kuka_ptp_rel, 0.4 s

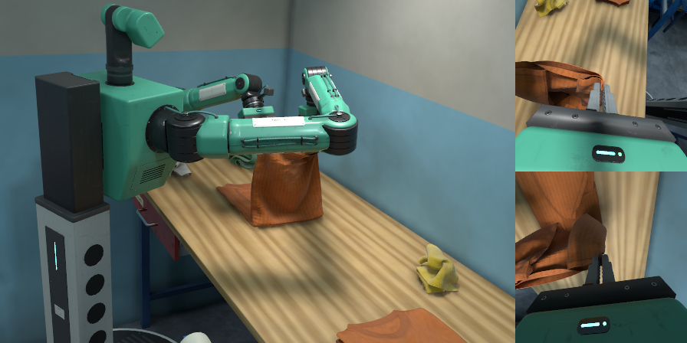R joints 98 53 -85 99 90 -102 -21, 602 -332 1081, 5 -11 -99, 92 -39 9, 6. L joints 77 -1 -68 94 93 -76 -23, 429 -244 1082, -26 -58 -77, -91 41 0, 6. Torso joints 629. Base. Camera -991 -1295 1696, 74 56 -37, 62 -78 6

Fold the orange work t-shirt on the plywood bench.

R: PTP_REL {A1 -1.09, A2 -8.44, A3 -3.70, A4 -4.72, A5 -2.37, A6 -1.03, A7 3.05}
R: GRIP(7.2)
L: PTP_REL {A1 -6.13, A2 7.24, A3 1.38, A4 3.95, A5 0.68, A6 2.85, A7 -5.71}
L: GRIP(7.6)
